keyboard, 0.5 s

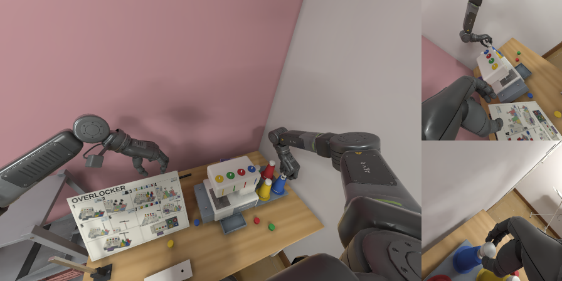R 396 610 454, 0 100 0, 56 0 -83, 24, tips 15 25 124, 24 64 125, 6 64 125, -10 43 56, -22 41 51. L -201 400 310, -2 100 -1, -95 -2 -33, 39, tips 15 -20 125, 23 -75 126, 6 -74 125, -10 -40 66, -22 -39 60. Base. Camera 780, 0 64 77, 100 0 0

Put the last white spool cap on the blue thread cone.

R> f14 s2 i1 x15 L> x1
